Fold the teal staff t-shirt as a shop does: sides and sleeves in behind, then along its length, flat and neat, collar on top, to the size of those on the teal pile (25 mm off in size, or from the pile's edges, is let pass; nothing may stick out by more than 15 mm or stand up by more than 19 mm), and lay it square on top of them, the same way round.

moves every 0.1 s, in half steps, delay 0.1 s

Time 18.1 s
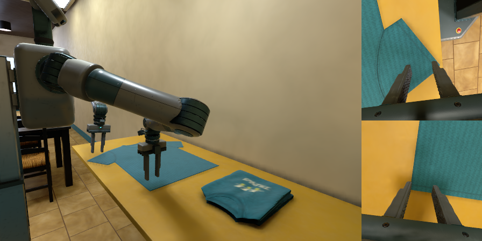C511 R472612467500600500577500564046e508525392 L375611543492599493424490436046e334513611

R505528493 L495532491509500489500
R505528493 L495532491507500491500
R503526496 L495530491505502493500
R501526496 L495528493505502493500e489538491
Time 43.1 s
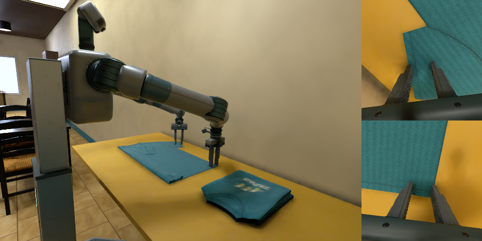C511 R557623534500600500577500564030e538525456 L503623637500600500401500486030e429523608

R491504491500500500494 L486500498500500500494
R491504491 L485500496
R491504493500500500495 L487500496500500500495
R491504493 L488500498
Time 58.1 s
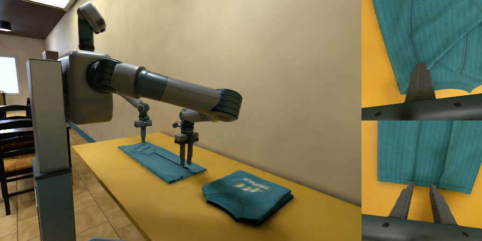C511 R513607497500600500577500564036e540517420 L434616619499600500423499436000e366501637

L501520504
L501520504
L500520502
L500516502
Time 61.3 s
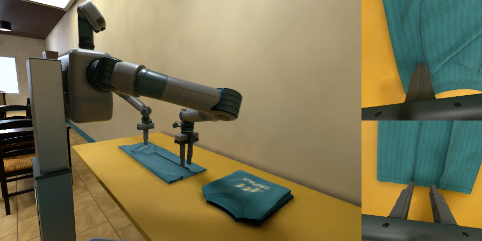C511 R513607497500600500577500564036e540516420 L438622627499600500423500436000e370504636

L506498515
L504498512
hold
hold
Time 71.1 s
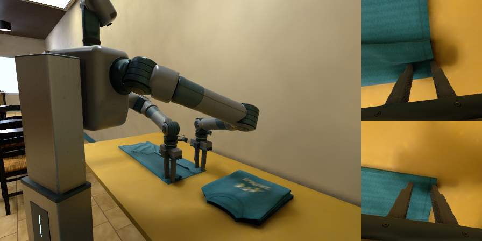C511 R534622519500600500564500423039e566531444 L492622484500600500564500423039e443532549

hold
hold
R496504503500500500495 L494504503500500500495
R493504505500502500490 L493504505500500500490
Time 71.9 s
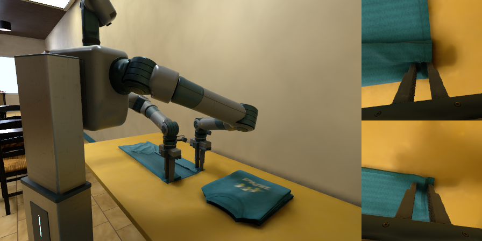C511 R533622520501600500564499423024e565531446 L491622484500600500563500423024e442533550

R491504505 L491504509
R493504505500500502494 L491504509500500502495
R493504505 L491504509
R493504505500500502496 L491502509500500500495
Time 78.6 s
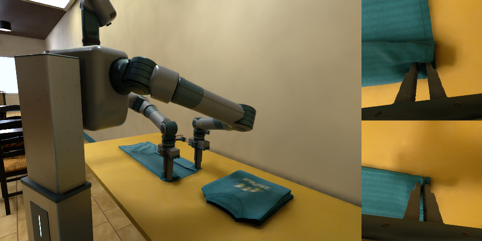C511 R532622522500600499564500423007e565532448 L490622486500600500563500423020e440532552

L505500489
L505500489500500500508
L505500489
L505502491500500500506
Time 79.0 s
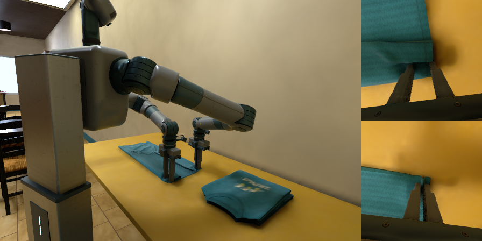C511 R532622522500600499564500423007e565532448 L491622485500600500563500423036e442532550

L505502491
L505500493
L501494496
L498488498
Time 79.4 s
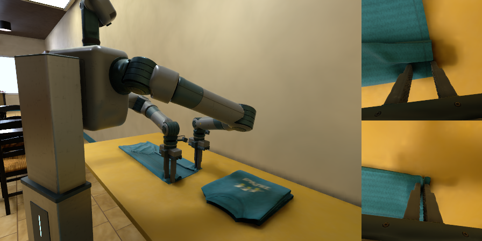C511 R532622522500600500564500423007e565532448 L492622483500600500563500423041e443533549

L492488501
L489490506
L487498508
L489504508
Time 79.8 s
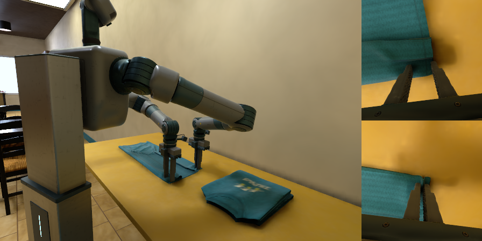C511 R532622522500600500564500423007e565532448 L491621484500600500563500423042e442532550

L492510503
L494512501
L498510500
L498506500
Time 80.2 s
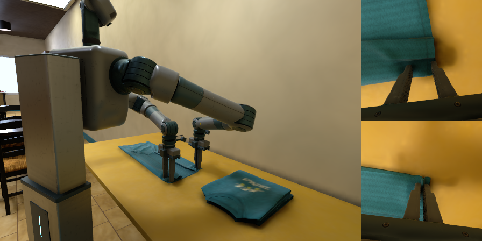C511 R532622522500600500564500423007e565532448 L490622485500600500563500423042e441533550

hold
hold
L494504503500500500494
L491504507500500500490
L489504510
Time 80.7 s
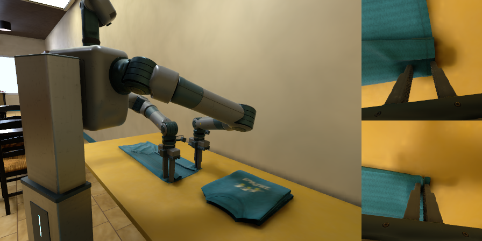C511 R532622522500600500564500423007e565532448 L490622485500600500563500423032e441533551

L491504509500500500494
L491504507
L493504507500500502495
L491504509
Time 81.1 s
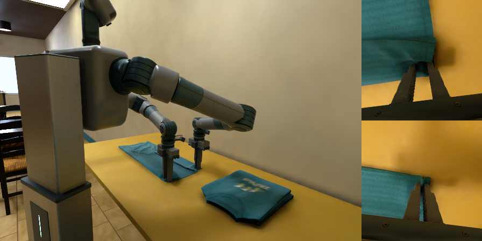C511 R532622522500600500564500423007e565532448 L489623486500600500563499422021e440533552

L493504509500500502494
L491504509
L493504507502500500495
L493504507
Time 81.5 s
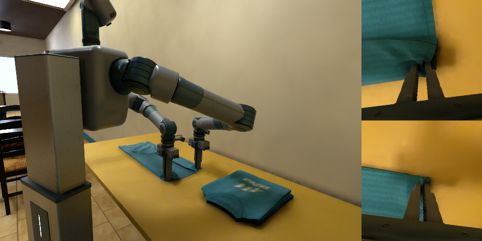C511 R532622522500600500564500423007e565532448 L488623487500600500563500422011e439533553

L493504507500500500494
L493504507500500500494
L493504507
hold
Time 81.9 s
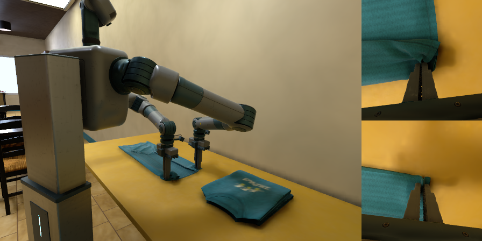C511 R532622522500600500564500423007e565532448 L487623488500600500563500422003e438533554

L494504503
hold
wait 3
L498502498500500502509
L501500496500500502517
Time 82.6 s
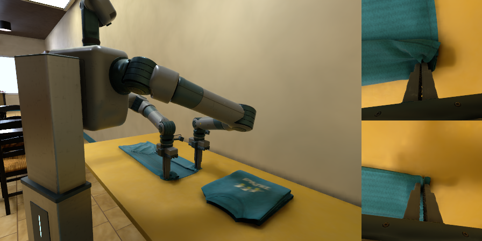C511 R532622522500600500564500423007e565532448 L487623488500600500563500422008e438532554

L503500494
L505500491500500500509
L505500489
L505500489500500500508
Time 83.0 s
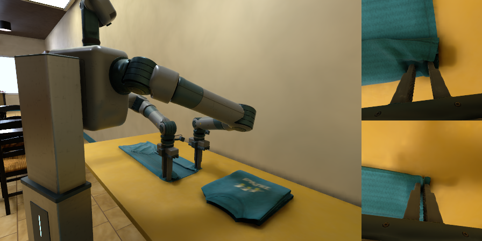C511 R532622522500600499564500423007e565532448 L488622487499600500563500422028e439533552

L507500489
L507500491500500500508
L507500491e509496491
L507500491
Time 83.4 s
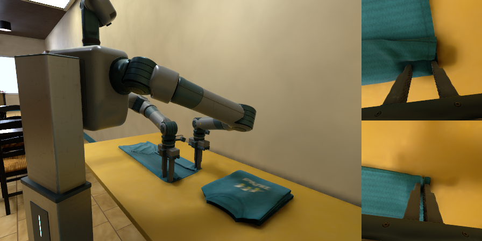C511 R532622522500600500564500423007e565532448 L489622485499600500563500422044e441533551

L505492489502500500500
L505484489502500502500
L506480487504500503500
L508484487507500505503
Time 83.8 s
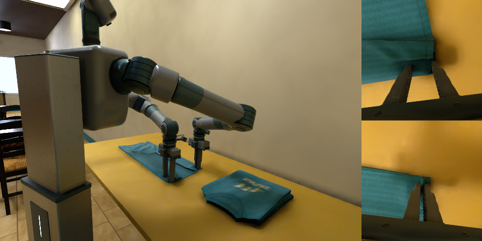C511 R532622522500600500564500423007e565532448 L490621484498600501563502422044e443531549

L508494487507500505503
L507504491507500505500
L503512494
L499518496
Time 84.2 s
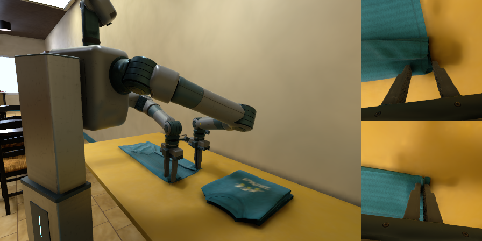C511 R532622522500600500564500423007e565532448 L492621482495600505563507423047e447530544

L498518498
L498514500500500500497
L500508500500500500509
hold
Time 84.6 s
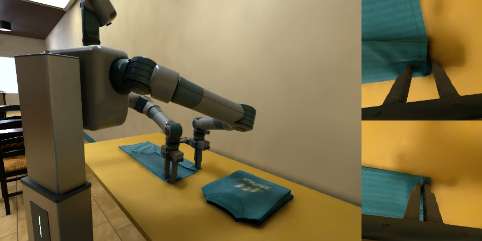C511 R532622522500600500564500423007e565532448 L492623482495600505563508423045e447532543

hold
hold
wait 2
L496504503500500500494
L493504507500500500490
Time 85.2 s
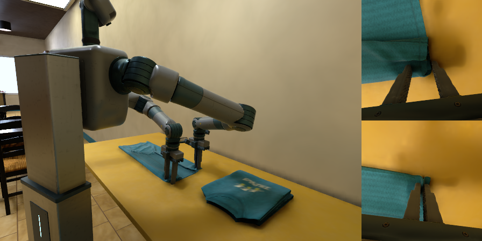C511 R531622522500600500564500423007e565532448 L492623482495600505563507423044e447532543

L491504509502500500500
L491502509502500500494
L491502509502500502500
L491504507502500502496
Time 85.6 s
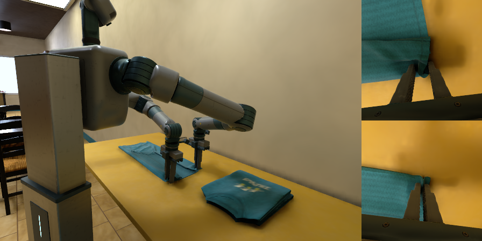C511 R531622522500600500564500423007e565532448 L491623483495600507563508423029e446532544

L491502507
L493502507502500502494e494514501
L491502509503500504500
L493504507503500504495
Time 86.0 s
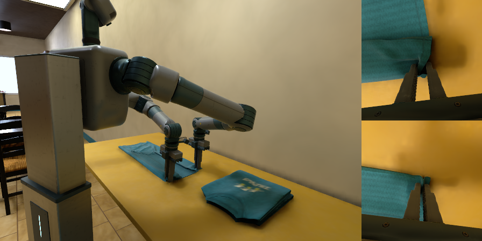C511 R531622522500600500564500423007e565532448 L490623484493599508563510423020e446533544

L493502507
L493502507502500502495
L491502507
L491504507500498500495
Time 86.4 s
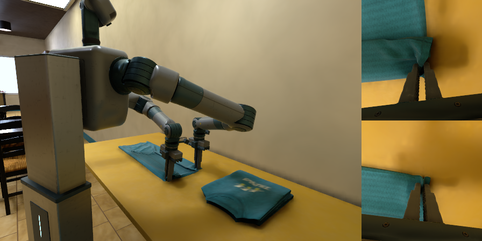C511 R531622522500600500564500423007e565532448 L490623485492599509562512423011e446532544

L493502505500498500495
L495502505
hold
hold
L496502503500500500490
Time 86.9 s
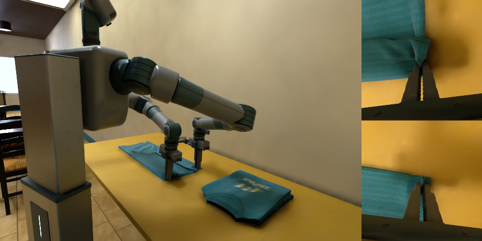C511 R531622522500600500564500423007e565532448 L489623486492599509563512423005e446532545

R500496498 L496494503
R500482498 L496480503
R498464500500500498500 L496462503498500498500
R494448503500500498500e507472509 L494448503496502497500
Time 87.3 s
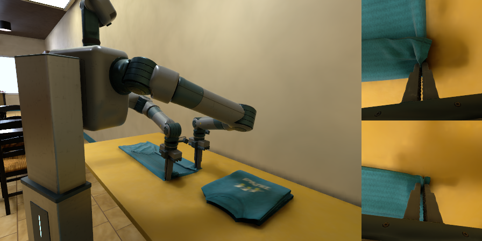C511 R532621522500600499564500423007e565531448 L489621486492599509563512423004e445531546

R491438507 L493440505496502497500
R491434507498500498500 L489434508496500497500
R489432512 L489432512496500497500
R488430514498500498500 L487430512496500497500
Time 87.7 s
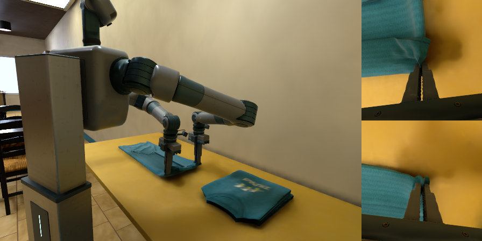C511 R531611523501600499564498423006e566526450 L488611487495600507563509423004e444525551

R484428518 L484428516496500497500
R479426521498500498500 L481426521496500497500
R477424523498500498500 L477424525494500497500
R473426528496500499500 L474426530494500497500
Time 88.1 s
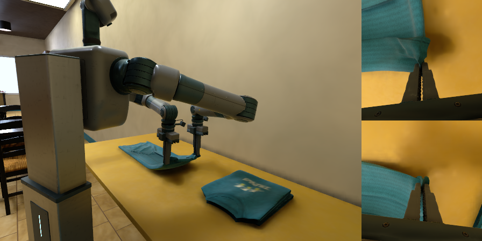C511 R529599526502600498563497423006e567521454 L486599490497600504563505423004e440518558

R472426532 L472426532494500497500
R470430534498500498500 L468428535495500495500
R467432537498500498490 L467430537496500497500
R465434539497500496500 L465434539496500497500
